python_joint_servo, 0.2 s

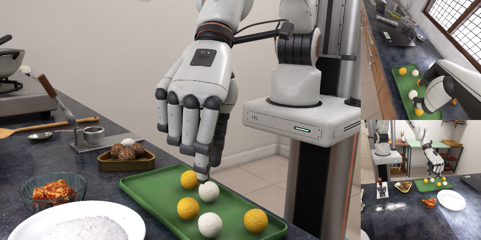R joints -16 25 96 7 26 -27, 707 233 72, 0 -1 -100, 90 43 0, 23, tips 21 35 177, 22 98 178, 9 62 105, -14 57 94, -31 56 84. Torso joints 459. Camera 1132 618 309, -66 -70 -28, -73 69 0
arm.servo_j([-0.287, 0.437, 1.677, 0.118, 0.459, -0.466])
arm.gripper.move(0.023)
arm.move_thumb(0.021, 0.035, 0.177)
arm.move_index(0.022, 0.098, 0.178)
arm.move_middle(0.009, 0.062, 0.105)
arm.move_ring(-0.014, 0.057, 0.094)
arm.move_little(-0.031, 0.056, 0.084)
torso.move(0.459)

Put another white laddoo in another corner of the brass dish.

arm.servo_j([-0.284, 0.437, 1.682, 0.141, 0.452, -0.480])
arm.move_middle(0.009, 0.062, 0.106)
arm.move_ring(-0.014, 0.057, 0.093)
arm.move_little(-0.030, 0.056, 0.084)
